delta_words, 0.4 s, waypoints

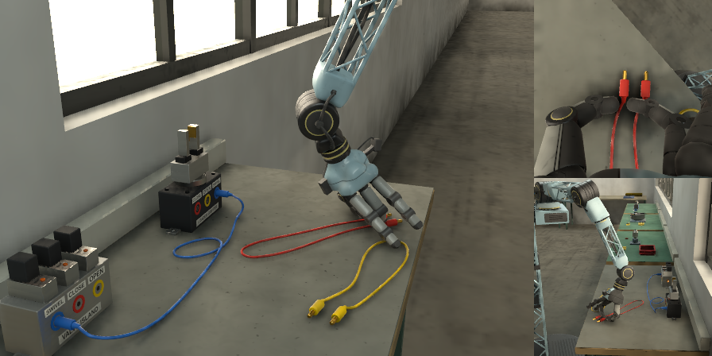R 227 508 1148, 47 87 15, 42 -7 -90, 11, tips 0 -18 157, 30 124 157, 0 16 160, -30 125 157. Camera 514, 0 34 94, 100 0 0

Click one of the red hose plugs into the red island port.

R right 1 down 2 near 1 tipaway 0 close 11t500504500i500500500m500492500r500500500
